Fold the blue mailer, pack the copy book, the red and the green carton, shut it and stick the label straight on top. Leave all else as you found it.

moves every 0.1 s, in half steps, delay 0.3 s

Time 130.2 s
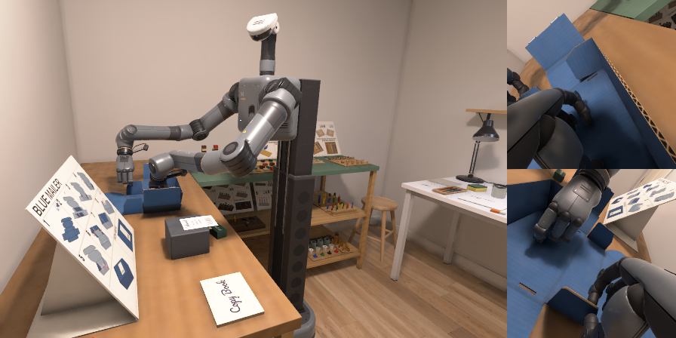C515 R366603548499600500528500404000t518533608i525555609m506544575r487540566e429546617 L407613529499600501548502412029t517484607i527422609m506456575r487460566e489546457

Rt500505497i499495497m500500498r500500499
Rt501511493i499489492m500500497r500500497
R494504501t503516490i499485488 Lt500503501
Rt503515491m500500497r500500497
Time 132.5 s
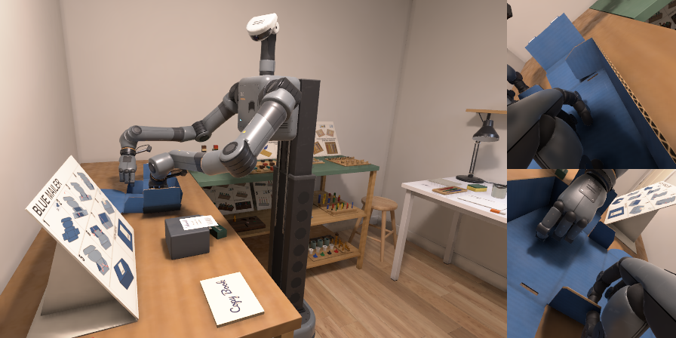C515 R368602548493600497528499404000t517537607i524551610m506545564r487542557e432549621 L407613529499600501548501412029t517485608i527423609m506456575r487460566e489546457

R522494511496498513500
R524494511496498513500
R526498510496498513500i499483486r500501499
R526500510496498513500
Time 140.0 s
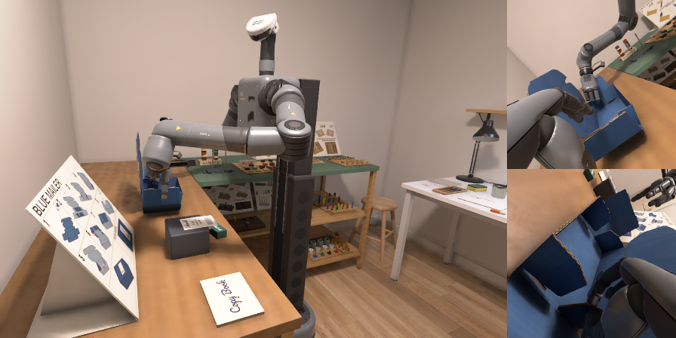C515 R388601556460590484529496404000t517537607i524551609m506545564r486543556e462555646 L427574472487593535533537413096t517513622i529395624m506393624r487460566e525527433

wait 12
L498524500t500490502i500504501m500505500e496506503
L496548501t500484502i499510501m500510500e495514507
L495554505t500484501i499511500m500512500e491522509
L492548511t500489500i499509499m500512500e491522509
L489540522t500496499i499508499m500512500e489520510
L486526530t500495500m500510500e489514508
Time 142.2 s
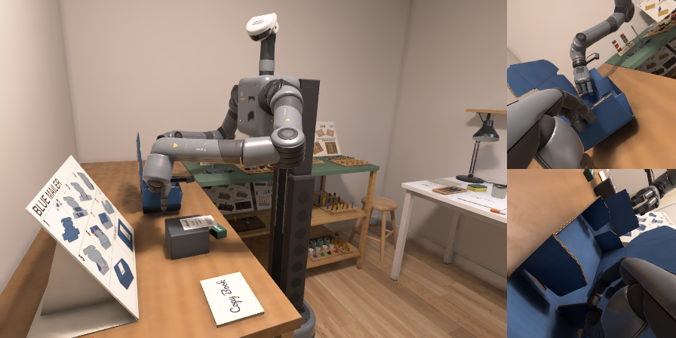C515 R388601556460590484529496404000t517537607i524551608m506545564r486543556e462555646 L425587476487593535533537413064t517494623i527412624m506413624r487460566e522533436

L484492541496500499500i499507500m500507499
L483492539494500499500t500507500i500500499m500500501r500500502
L483492539493500497500i500497500r500500503
L483490539492500497500
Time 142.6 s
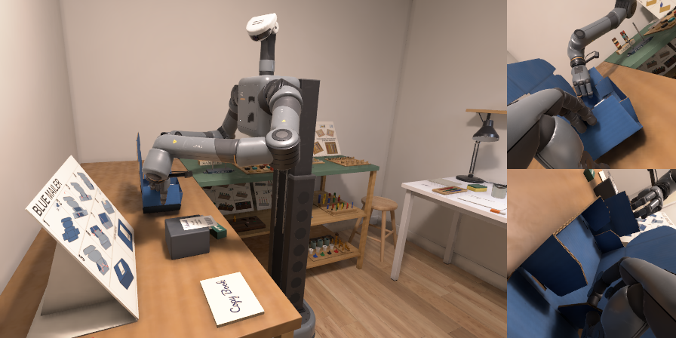C515 R388601556460590484529496404000t518537607i524551608m506545564r486543556e462555646 L422586485488594532534535413051t517483623i527416625m506416624r487460565e519534436

L483492539489500496500m500498500
L483494539485500494500m500500499
L483496539485500494500
L483498539485500494500i500499500e464490503
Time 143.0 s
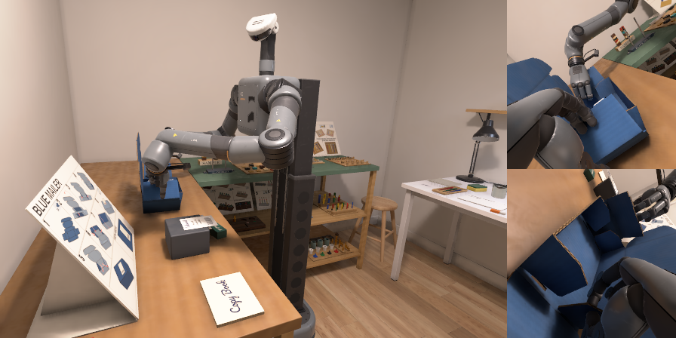C515 R388601556460590484529496404000t518537607i524551608m506545564r486543556e462555646 L419584494489595528535530411056t517489624i527417625m506416625r487460567e514534437

L485504537485498494500
L487508534487500496500
L488514530489500496500
L489520524
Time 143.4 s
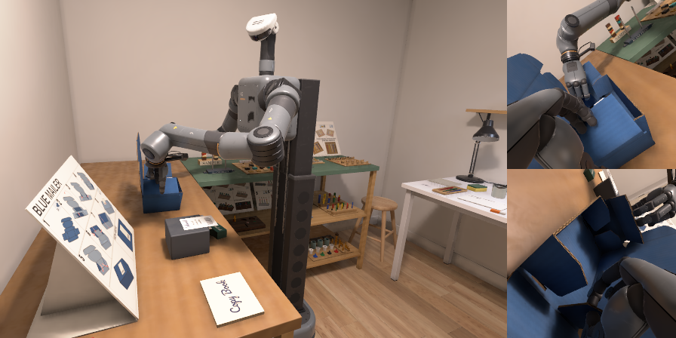C515 R388601556460590484529496404000t518537607i524551608m506545564r486543556e462555646 L416583502494598517535518408057t517490623i527417625m506416624r487460567e507532437

L490526518496500499500
L493530509496500499500
L497530505494500499500
L498532500493500497500m500500501
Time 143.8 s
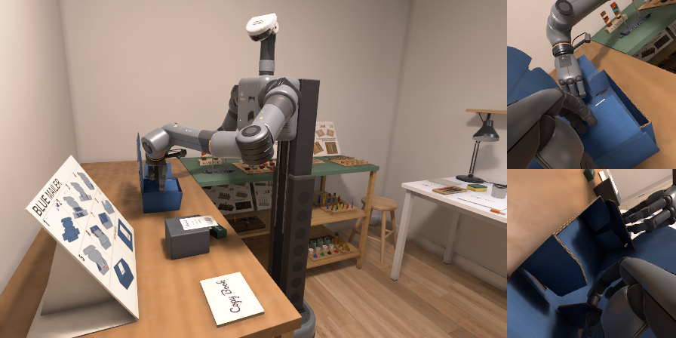C515 R388601556460590484529496404000t518537607i524551608m506545564r486543556e462555646 L414586508497599510536510407058t517490623i527416625m506416624r487460567e501533440

L499530496493500497500
L501528492493500497500m500500501
L503528490493500497500
L503526490493500497500
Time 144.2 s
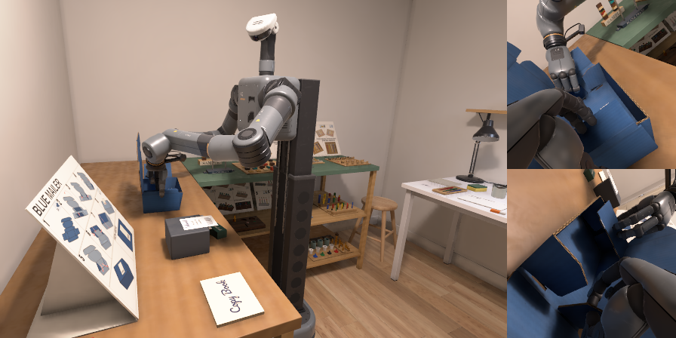C515 R388601556460590484529496404000t518537607i524551608m506545564r486543556e462555646 L413592509498600506536506407058t517490623i527416625m506416624r487460567e499535442

L499518494
Li500501500
Rt503514494i499482484 L498502498
hold
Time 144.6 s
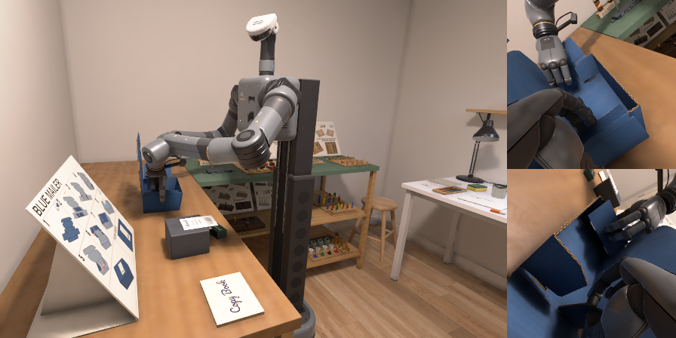C515 R388601556460590484529496404000t518537607i524551608m506545564r486543556e462555646 L414597507500600501536501407058t517490623i527415625m506415625r487460567e498536443

Lt500503500i500498500m500498500
L501498492500504500500t500509500i501491500m500492500
L502496484500506500500t500514500i501488500m500484499
L501502482i501485499m500485499
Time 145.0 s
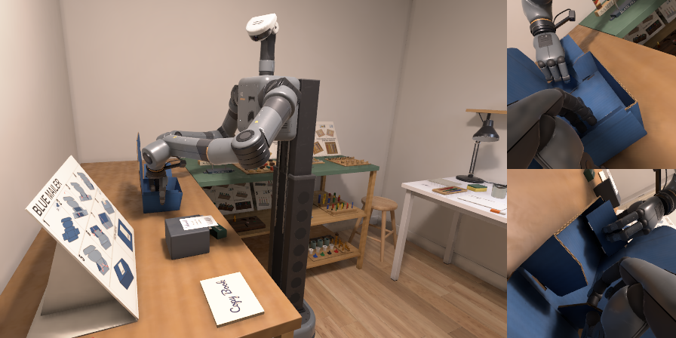C515 R388601556460590484529496404000t517537607i524551608m506545564r486543556e462555646 L414598507500600501536501407058t517490623i527416625m506415625r487460567e498536443

L502508484498502498500i501489499m500488499
L503512490i501493499m500499500
L501516496i500498500
L500520500i500501500m500505500
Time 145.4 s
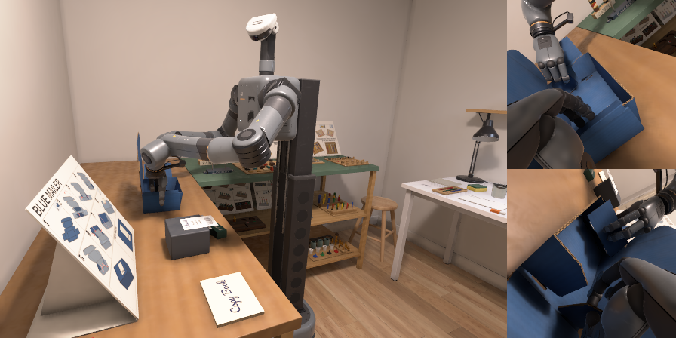C515 R388601556460590484529496404000t517537607i524550608m506545564r486543556e462555646 L415597505500600501534501406084t517503624i528402624m506401624r487460567e499535442

L498524502i499505501m500505501
L499524504i499506501m500505501
L497524508m500504501
L496522513m500503500
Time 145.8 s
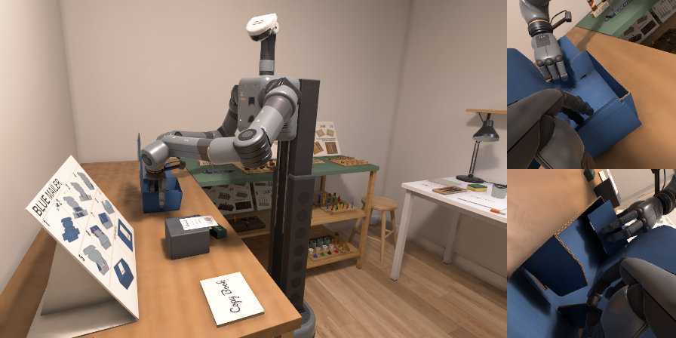C515 R388602556460590484529496404000t517537607i524550608m506545564r486543556e462555646 L415598504499600500533501406091t517505623i529396624m506398624r487460565e499535442

L496522513r500500504
L496522513m500502500
L496522515501500494500m500501500
R498508500 L496522515m500499500r500500505
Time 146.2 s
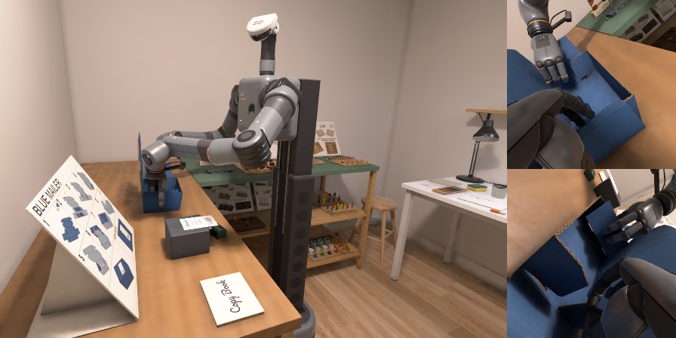C515 R388602556460590484529496404000t517537607i524550608m506545564r486543556e462555646 L414599506497600500533501406086t517505623i528401625m506402625r487460564e498536443

L496520513m500498500
Lr500499506
Lr500499506
hold
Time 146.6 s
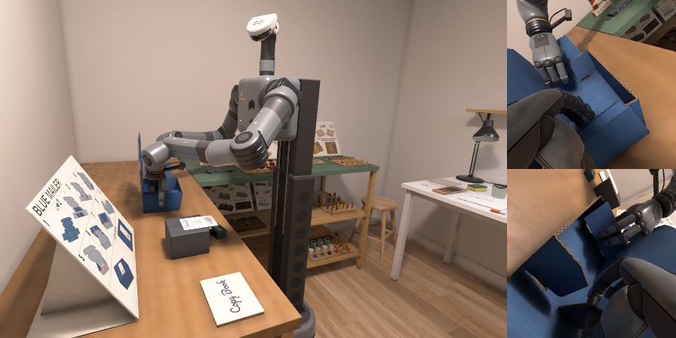C515 R388602556460590484529496404000t517537607i524550608m506545564r486543556e462555646 L413600509498600500534501406085t517505623i528402625m506404625r487461563e497537444

Lr500499507
Lt500497500i500503500m500503500r500498505
L502512500t500494500i500505500m500505500r500499503
L502508498i500505500m500505500
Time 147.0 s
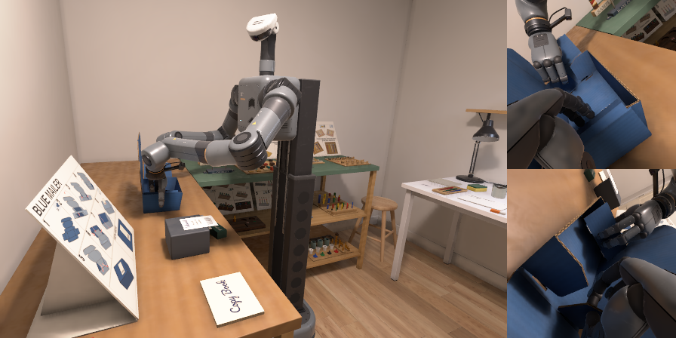C515 R388602556460590484529496404000t517537607i524550608m506545564r486543556e462555646 L413600510498600500534501406086t517505623i528402625m506402625r487461564e496538445

L503506495t500495500i500505500m500505500
L503504493t500495500i500505500m500505500
L503502493t500495500i499505500m500505500
L503502495t500495500i499505500m500505500
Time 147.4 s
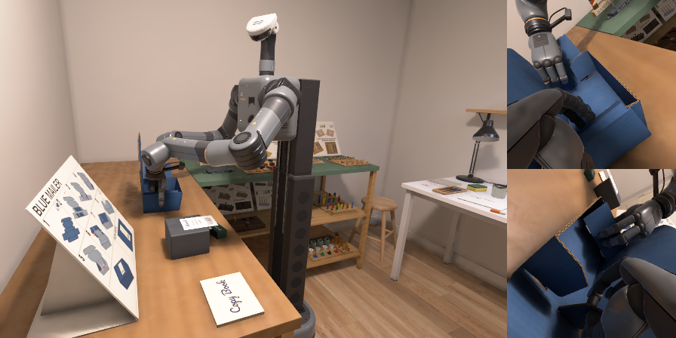C515 R388602556460590484529496404000t517537607i524550608m506545564r486543556e462555646 L413600509498600500533501406077t517500624i528406625m506406625r487460565e496538445

L502502498t500495500i499506500m500505500
Lt500495500i499505500m500505500
Lt500495500i500501500m500505500
Lt500496500i500499500m500505500
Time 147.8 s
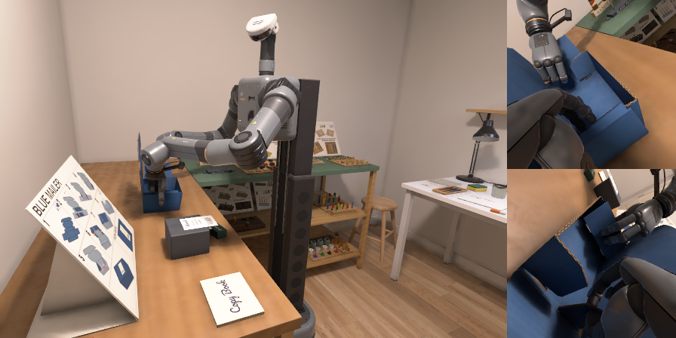C515 R388602556460590484529496404000t517537607i524550608m506545564r486543556e462555646 L413600508499600500533501406066t517494624i527411625m506411625r487460565e497537444

Lt500496500m500500499
Lt500496500m500499500
Lt500496500
Lt500496500
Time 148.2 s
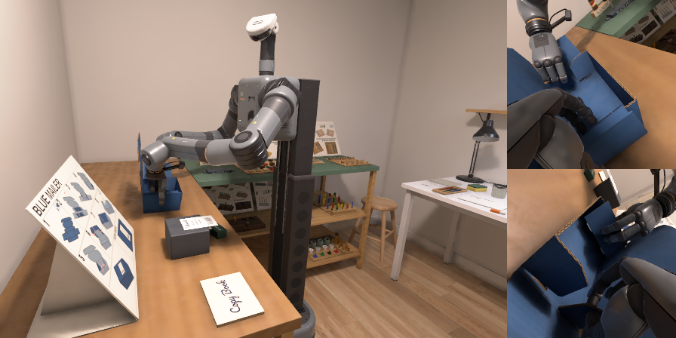C515 R388602556460590484529496404000t517537607i524550608m506545564r486543556e462555646 L414599508500600500533500406057t517489624i527414625m506416625r487460566e497537444

Lt500497500
Lt500497500
Lt500497500
hold
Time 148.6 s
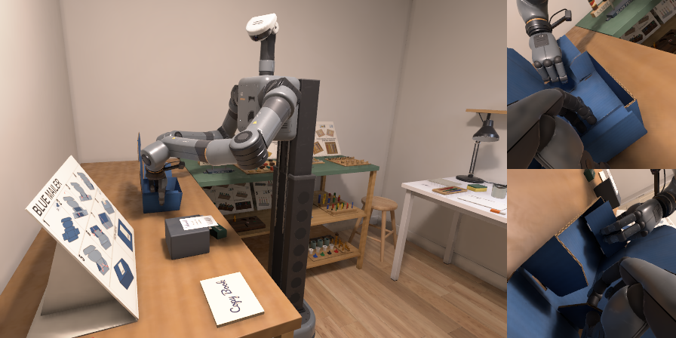C515 R388602556460590484529496404000t517537607i524550608m506545564r486543556e462555646 L414599508500600500533500406053t517484624i527414625m506415625r487460566e497537444

Lt500497500
hold
Lt500498500
Lt500498500
hold
Lt499498500
Lt499498500
Lt500498500
Lt500498500
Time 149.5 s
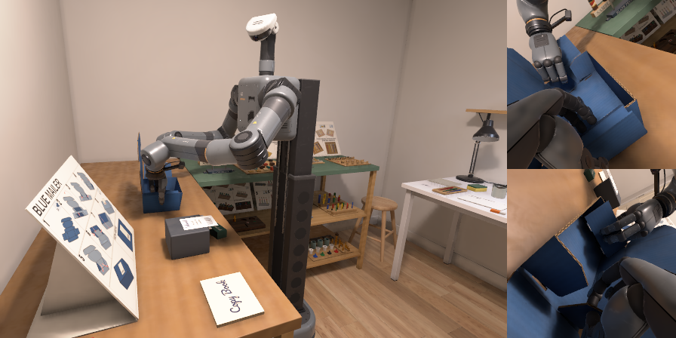C515 R388602556460590484529496404000t517537607i524550608m506545564r486543556e462555646 L414599508500600500533500406047t517477624i527414625m506415625r487460566e497537444

Lt500498500
Lt500498500
Lt500498500
Lt500498500
Lt500498500
Lt500498500
Lt500498500
Lt500498500
hold
Lt500503500i500501500
Lt500498499i500504500m500503500r500499500
Lt500497499r500499499
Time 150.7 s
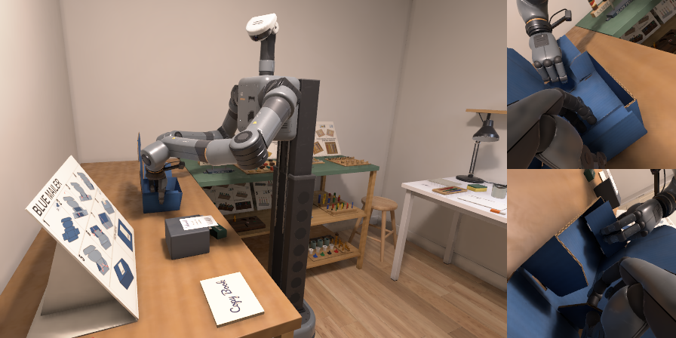C515 R388602556460590484529496404000t517537607i524550608m506545564r486543556e462555646 L414599508500600500533500406040t517471624i527414625m506415625r487460566e497537444

Lm500503500r500499498
Lt500497499i500502500m500503499
Li500502500
Lt500497499
Lt501496499i500502500m500502500r500500499
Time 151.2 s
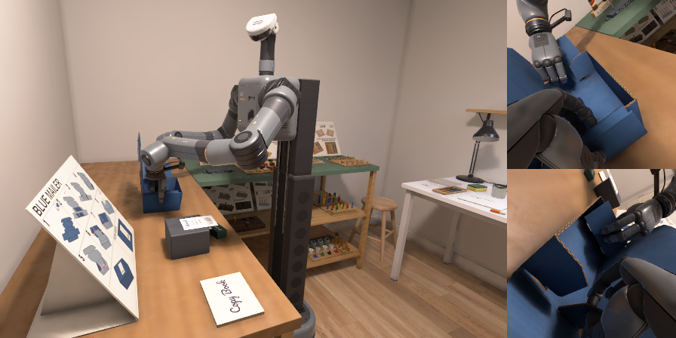C515 R388602556460590484529496404000t517537607i524550608m506545564r486543556e462555646 L414600508500600500533500406037t517470623i527417625m506417625r487459564e497537444

Lt501495499i500503500m500502500
Lt501494499m500503500r500500499
Lt501493499i500504500m500503500r500500499
Lt501492498i500504500m500504500r500500499
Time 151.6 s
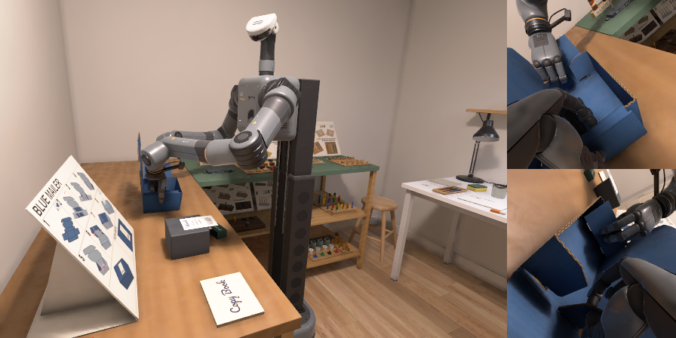C515 R388602556460590484529496404000t517537607i524550608m506545564r486543556e462555646 L414600508500600500533500406035t517469622i527418625m506418624r487459563e497537444

Lt501491498i500504500m500504500r500500499
Lt501490497i500505499m500505499r500500499
Lt501489497i500505499m500505499r500500499
Lt501488496i500505499m500505499r500500499
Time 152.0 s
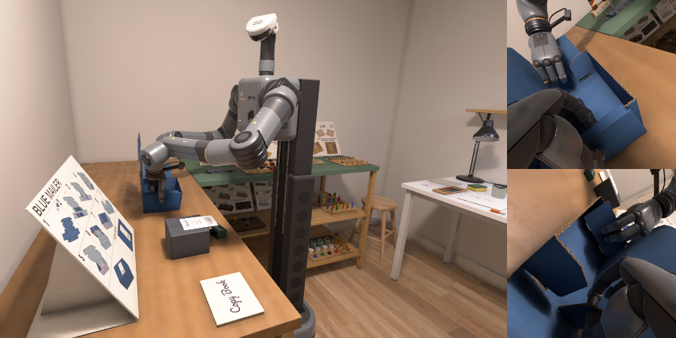C515 R388602556460590484529496404000t517537607i524550608m506545564r486543556e462555646 L414600508500600500533500406030t517467622i527420625m506421624r487459562e497537444

Lt501487496i500504500m500504499r500500499
Lt500494498i500501500m500501500
L498500500t500501500i500498500m500498500r500500501
L498498500t500502500i500497500m500497500
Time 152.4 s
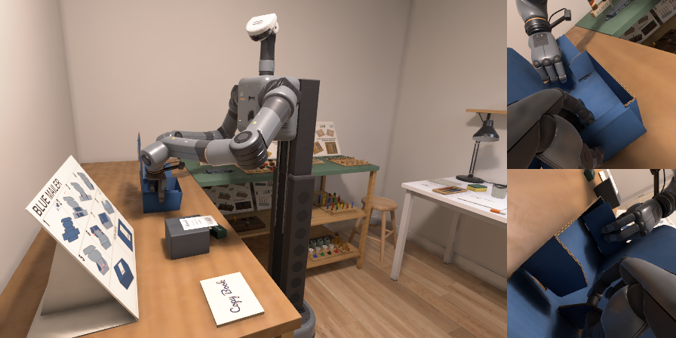C515 R388602556460590484529496404000t517537607i524550608m506545564r486543556e462555646 L414600508500600500533500406023t517464622i526425624m506425624r487459561e497537444

L498498500t500503500i500497500m500496500
L498498498t500502500i500497500m500497500
L499496496t500503500i500496500m500496500
Lt500517501i501490501m500491501r500501502
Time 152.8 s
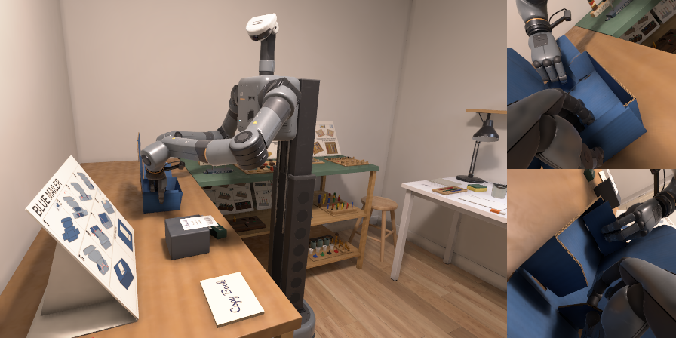C515 R388602556460590484529496404000t517537607i524550608m506545564r486543556e462555646 L414599508500600500533500406025t517466622i526424624m506424623r487459561e497537444

L500498498t500526501i502483500m500484501r500501504
Lt500524501i502483500m500481501r500501504
L500498498i501490499m500484499
Li500499500m500490499r500500502
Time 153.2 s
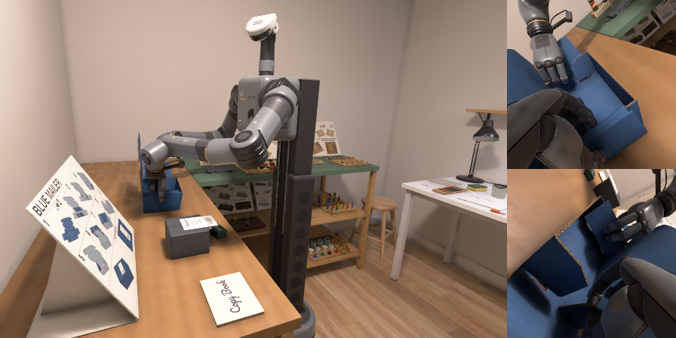C515 R388602556460590484529496404000t517537607i524550608m506545564r486543556e462555646 L414599508500600501533501406037t517472623i527418624m506418624r487459562e497536444

L498498498i500503501m500499500
L498498498t500501500i500504501m500507501
L500498498i500505501m500510501
L500498498m500509500
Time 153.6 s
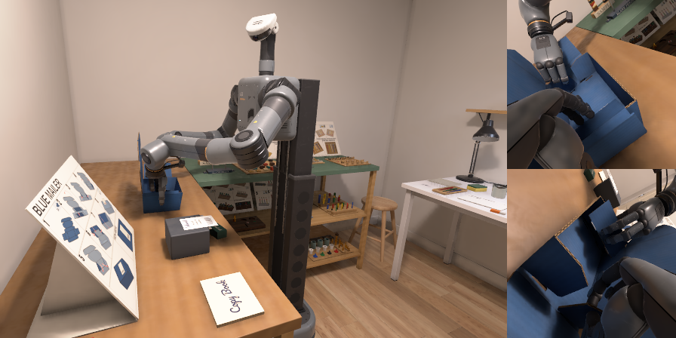C515 R388602556460590484529496404000t517537607i524550608m506545564r486543556e462555646 L414598507500600500533500406079t517495624i528402624m506398624r487460566e497536443

Li500504500m500506500
Lm500505500
hold
hold
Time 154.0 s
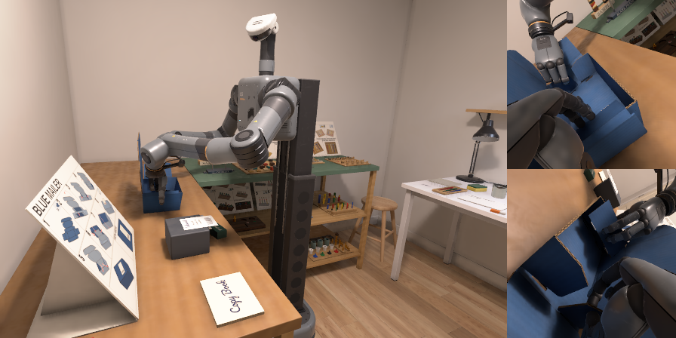C515 R388602556460590484529496404000t517537607i524550608m506545564r486543556e462555646 L414597507500600500533500406074t517496624i528405625m506405625r487460567e497536443

Lm500503500
Lt500502500i500497500m500501500
L501502494t500508500i501490500m500494500
L504500487m500493500
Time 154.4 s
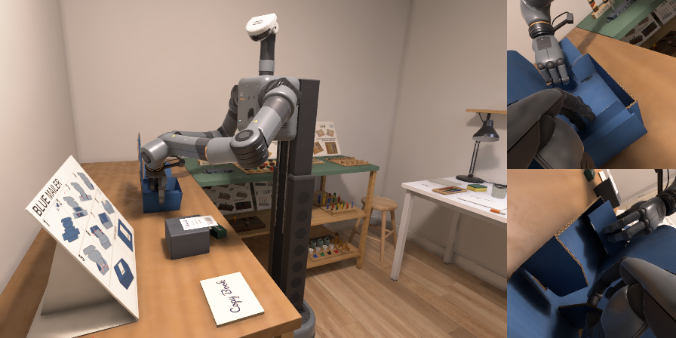C515 R388602556460590484529496404000t517537607i524550608m506545564r486543556e462555646 L414597507500600501533500406072t517496624i528407625m506408625r487460567e497536443

L504502483i500496500m500493500
L504506483i500502500
L504510485i500501500m500499500
L503512490
L501514494i500505500m500502500
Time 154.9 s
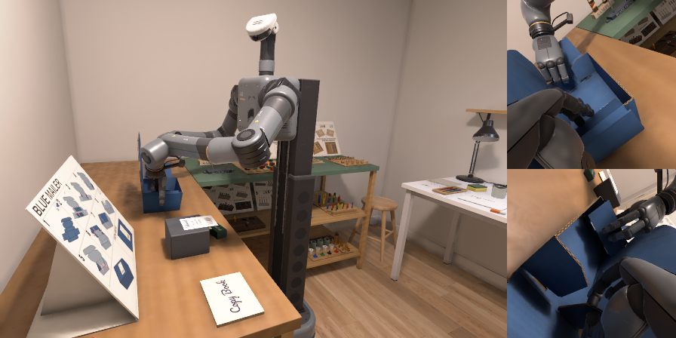C515 R388602556460590484529496404000t517537607i524550608m506545564r486543556e462555646 L415597505500600501533501406089t517504624i529398625m506400625r487460567e499535442

L499518496m500503500
L500520498i499507500m500504500
Rt504514495i499482483 L498522502
L497520507m500503500
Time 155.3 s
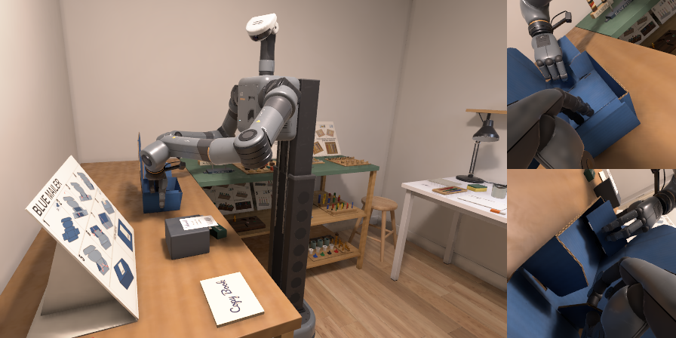C515 R388602556460590484529496404000t517537607i524550608m506545564r486543556e462555646 L415598503499600501533501406090t517505624i529398624m506398624r487460567e500536442

L495520509m500501500e487500506
L496518511i500502501m500501500r500500503
L496516513i500499501
L496514513i500498500r500500504
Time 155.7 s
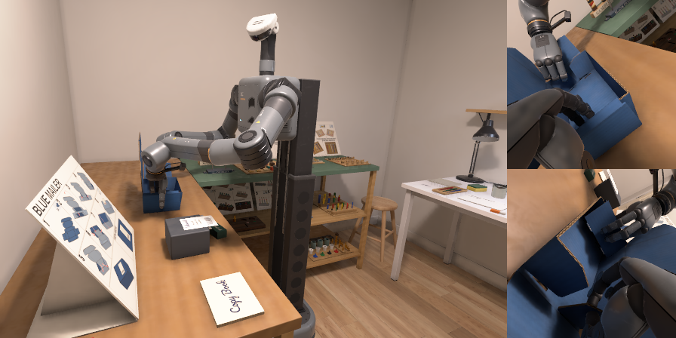C515 R388602556460590484529496404000t518537607i524550608m506545564r486543556e462555646 L415599505498600501533501406086t517504624i528403624m506401624r487460565e499536443

L496514513i500498500
L496516513
L496516513r500499504
L497516510
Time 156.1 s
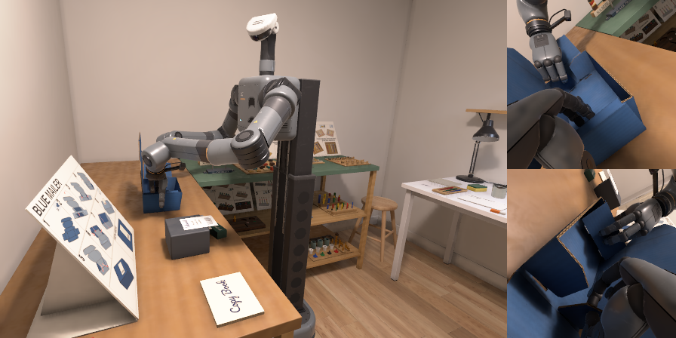C515 R388602556460590484529496404000t518536607i524550608m506545564r486543556e462555646 L414600507498600500533501406085t517505624i528403625m506402624r487460565e497536443

L499514506r500499505
hold
hold
L502510500t500497500i500503500m500504500r500499504
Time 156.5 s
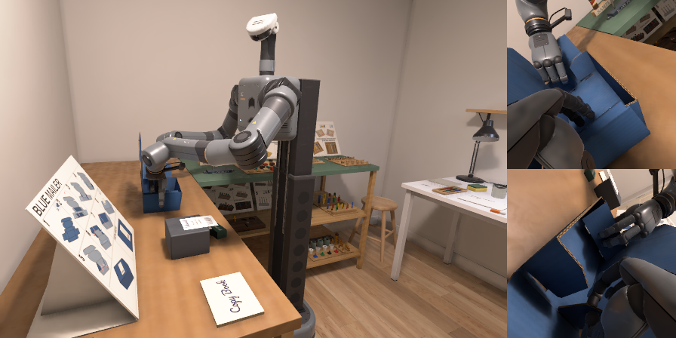C515 R388602556460590484529496404000t518536607i524550608m506545564r486543556e462555646 L413600509498600500534501406086t517505624i528402625m506402624r487461565e496537444

L502508498t500496500i500505500m500505500r500499502
L502506498t500496500m500505500
L503504495t500496500i500504500m500505500
L503502493t500496500i500505500m500505500
L503502493t500496500m500505500
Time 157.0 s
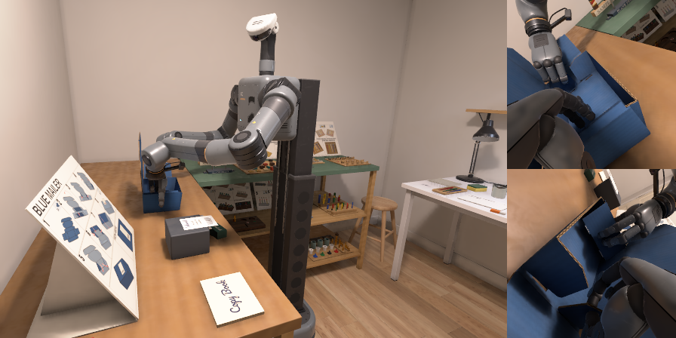C515 R388602556460590484529496404000t518536607i524550608m506545564r486543556e462555646 L413600509499600500533501406079t517501624i528406625m506406624r487460566e496537444

L502502498t500496500i500505500m500505500
Lt500496500i500505500m500505500
Li500505500m500500501
Lt500497500i500505500m500498500
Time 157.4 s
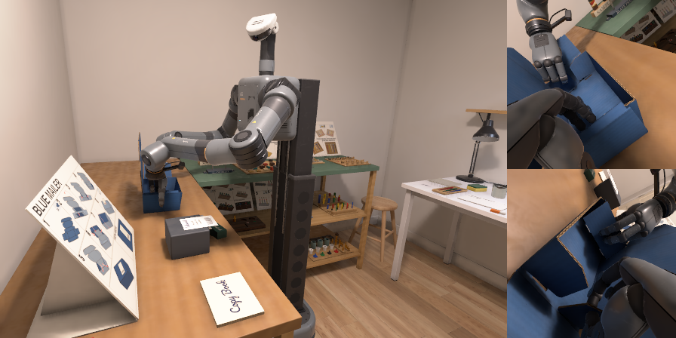C515 R388602556460590484529496404000t518536607i524550608m506545564r486543556e462555646 L413600508499600500533501406069t517497624i527410625m506411624r487460566e497536444

Lt500497500i500501500m500498500
Lt500496500i500499500
hold
Lt500496500
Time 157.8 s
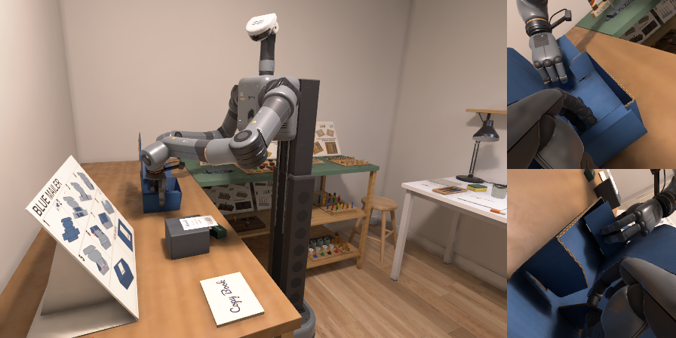C515 R388602556460590484529496404000t518536607i524550608m506545564r486543556e462555646 L414600508500600500533500406063t517493624i527415625m506412625r487460566e497536444

Lt500496500
hold
Lt500497500
Lt500497500
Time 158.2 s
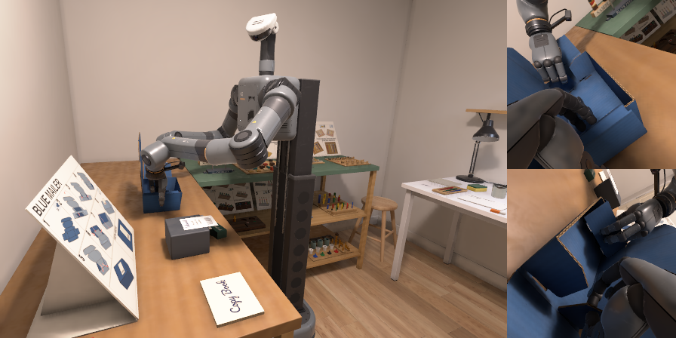C515 R388602556460590484529496404000t518536607i524550608m506545564r486543556e462555646 L414600508500600500533500406060t517489624i527414625m506412625r487460566e497536444

Lt500497500
Lt500497500
Lt500497500
Lt500497500
hold
Lt500497500
hold
Lt500498500
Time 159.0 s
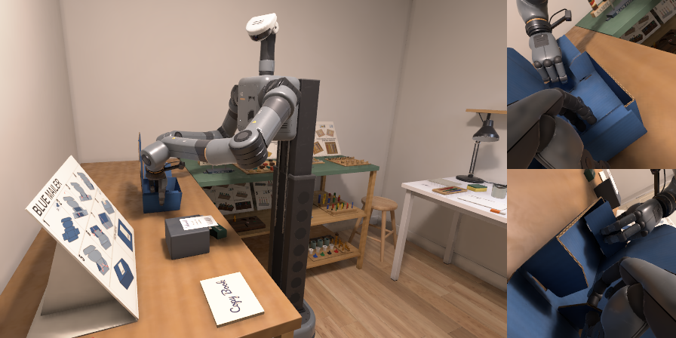C515 R388602556460590484529496404000t518536607i524550608m506545564r486543556e462555646 L414600508500600500533500406053t517482624i527414625m506412625r487460566e497536444

Lt500497500
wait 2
Lt500497500
hold
Lt499497500
Lt499497500
Lt500497500
